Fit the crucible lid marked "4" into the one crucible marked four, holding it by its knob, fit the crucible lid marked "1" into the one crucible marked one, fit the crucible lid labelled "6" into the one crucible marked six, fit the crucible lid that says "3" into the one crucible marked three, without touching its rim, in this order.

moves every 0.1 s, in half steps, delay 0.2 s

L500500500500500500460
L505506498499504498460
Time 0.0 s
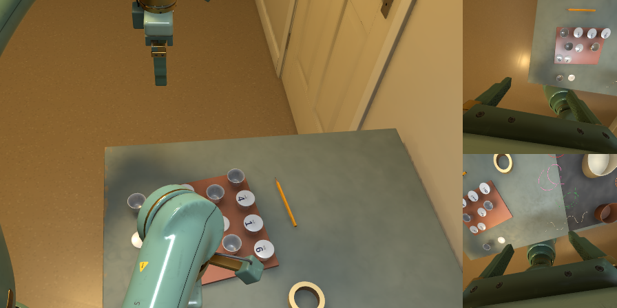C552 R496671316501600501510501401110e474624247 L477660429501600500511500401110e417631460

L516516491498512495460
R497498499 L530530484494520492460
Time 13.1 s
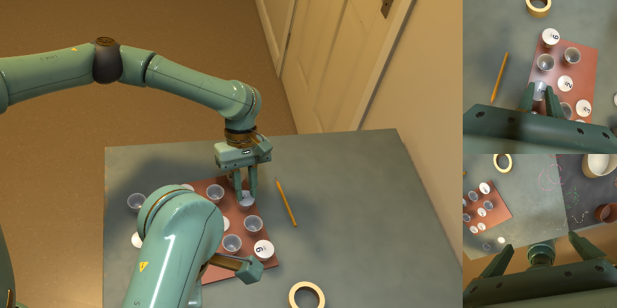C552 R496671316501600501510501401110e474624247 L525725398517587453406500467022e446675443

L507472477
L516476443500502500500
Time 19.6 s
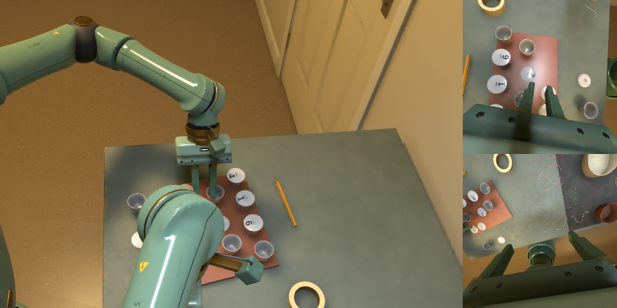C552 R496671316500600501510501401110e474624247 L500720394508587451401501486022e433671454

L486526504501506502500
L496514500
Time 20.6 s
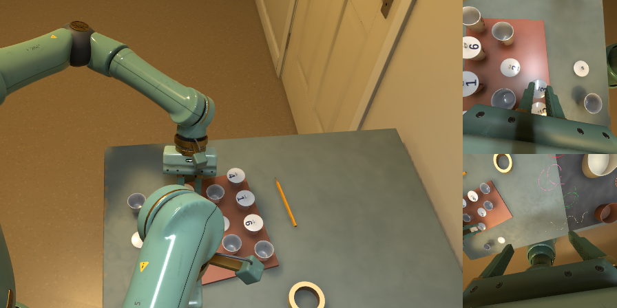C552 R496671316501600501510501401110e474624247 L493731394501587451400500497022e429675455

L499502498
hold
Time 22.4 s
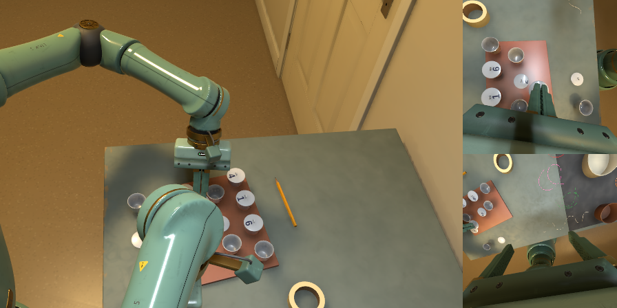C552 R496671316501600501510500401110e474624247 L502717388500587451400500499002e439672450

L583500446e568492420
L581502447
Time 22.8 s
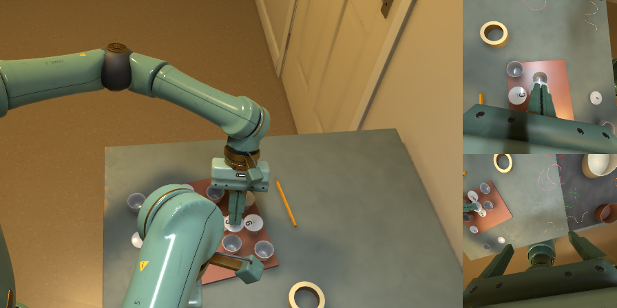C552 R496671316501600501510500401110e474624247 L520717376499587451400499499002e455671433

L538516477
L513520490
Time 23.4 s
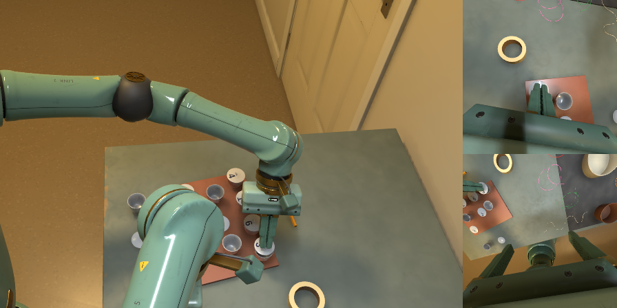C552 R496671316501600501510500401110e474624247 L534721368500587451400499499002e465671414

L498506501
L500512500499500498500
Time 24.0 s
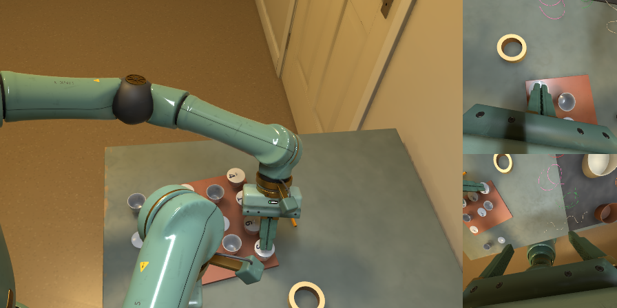C552 R496671316501600501510501401110e474624247 L534723367500587451400500499002e464672414

hold
hold
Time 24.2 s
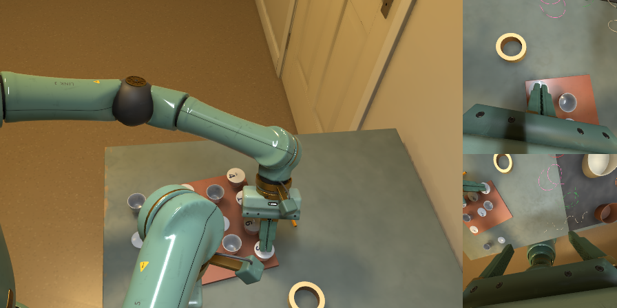C552 R496671316501600501510501401110e474624247 L534724367500587451400500499002e465673414

hold
hold
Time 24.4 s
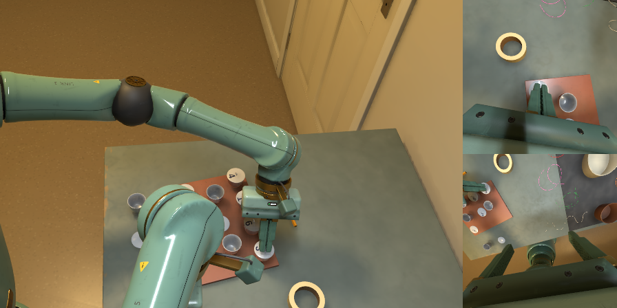C552 R496671316501600501510501401110e474624247 L534725367501587451400500499002e464673414

L500500500502500499520
hold
hold
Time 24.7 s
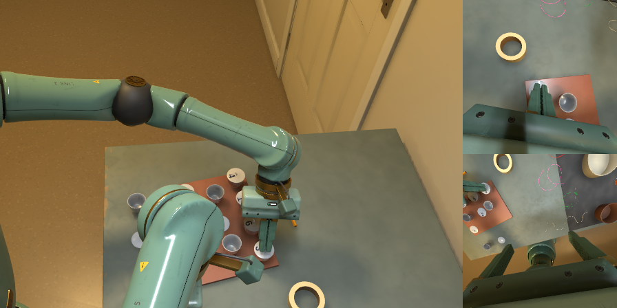C552 R496671316501600501510501401110e474624247 L534725367501587451400500499002e464673414

hold
L498496501
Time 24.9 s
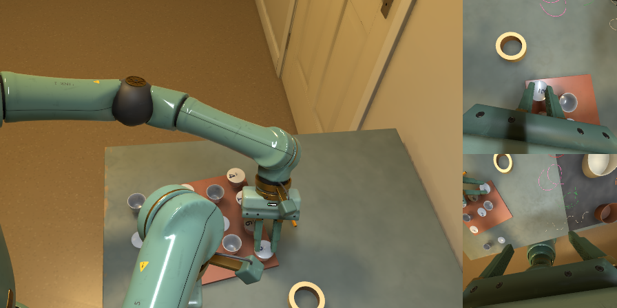C552 R496671316501600501510501401110e474624247 L534725367501588452400501499022e464673414

L498488505
L497474512
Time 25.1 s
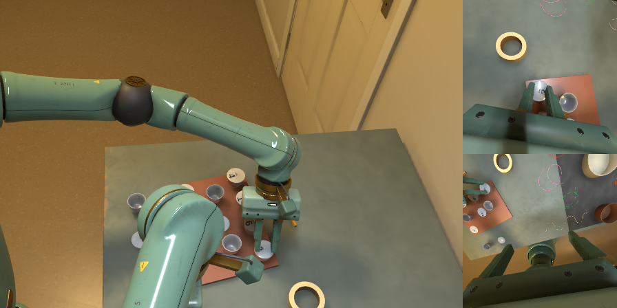C552 R496671316501600501510501401110e474624247 L534725367501588452400501499022e464673414

L486456517
L469442518
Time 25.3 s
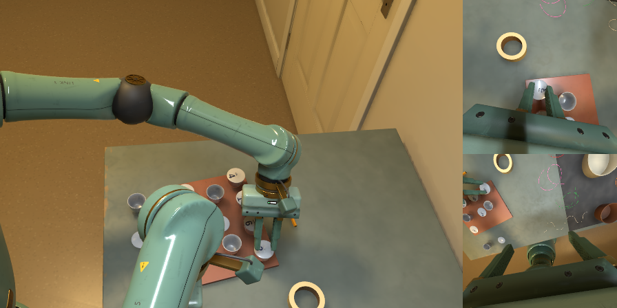C552 R496671316501600501510501401110e474624247 L534723368501588452400500499022e464673414

L446440511
L428444501499500503500e466478572
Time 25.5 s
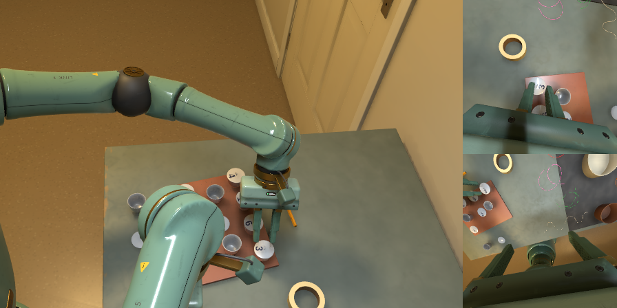C552 R496671316500600501510501401110e474624247 L532718370501588452400501499022e463671418

L430454496e469478559
L440462493
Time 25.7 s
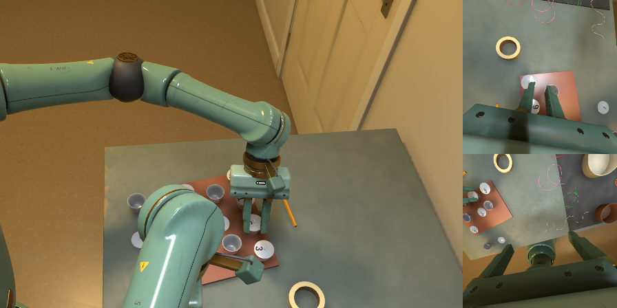C552 R496671316500600501510501401110e474624247 L526711371502588452400501499022e460669426

L456472495
L472482497
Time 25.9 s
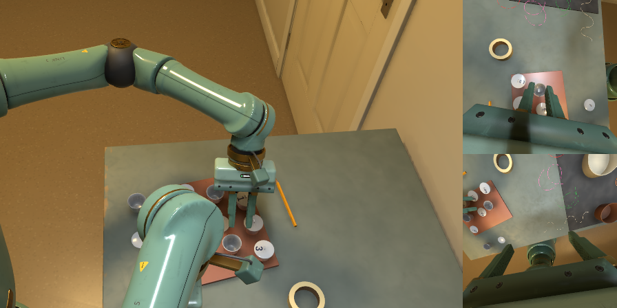C552 R496671316500600501510501401110e474624247 L518707371501588452400501498022e457666433

L487492499
hold
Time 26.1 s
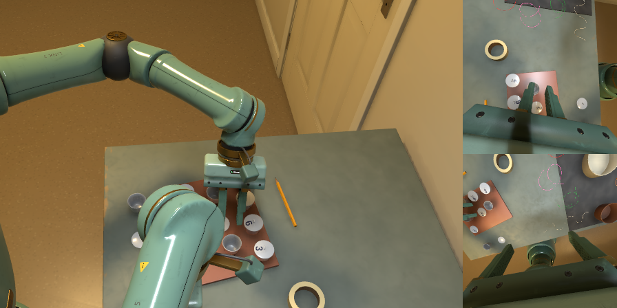C552 R496671316500600501510501401110e474624247 L514704370501588452400501499022e454665436

hold
hold
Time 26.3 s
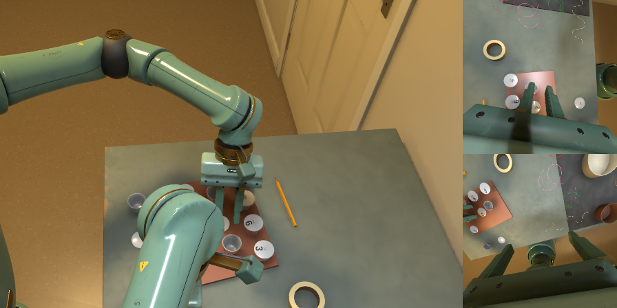C552 R496671316501600501510501401110e474624247 L513703370501588452400500499022e454665437

L497498499
hold
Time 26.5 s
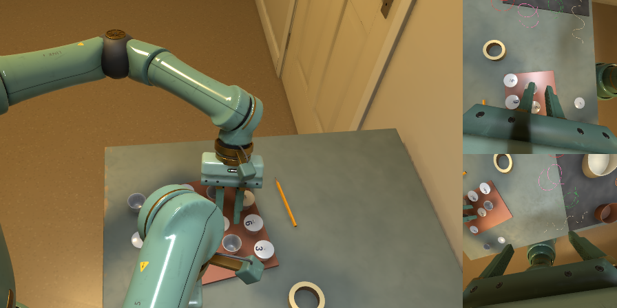C552 R496671316501600501510501401110e474624247 L513703370500588452400500499022e454665437

hold
hold
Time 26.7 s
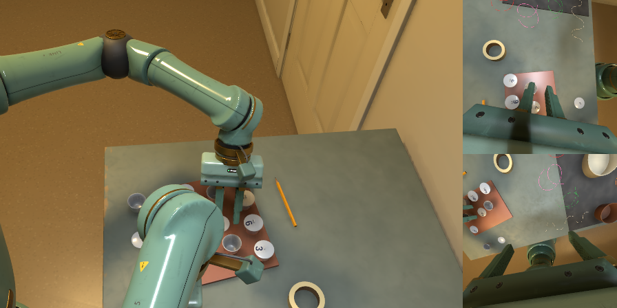C552 R496671316501600501510501401110e474624247 L513703370500587452400500499022e454665437

hold
hold
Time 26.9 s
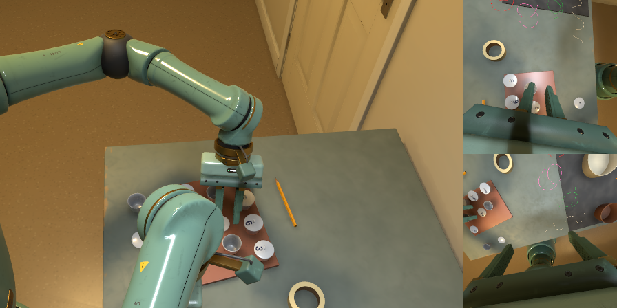C552 R496671316501600501510501401110e474624247 L513703370500588452400500499022e454665437

hold
hold
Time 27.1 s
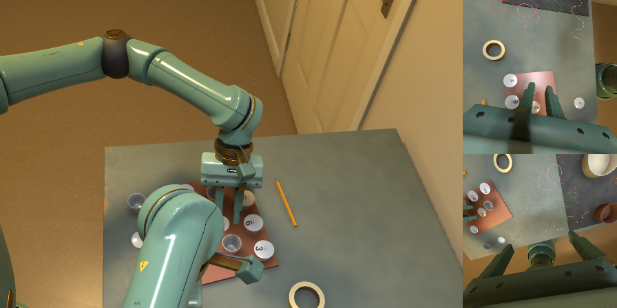C552 R496671316501600501510501401110e474624247 L513703370500588452400500499022e454665437

done
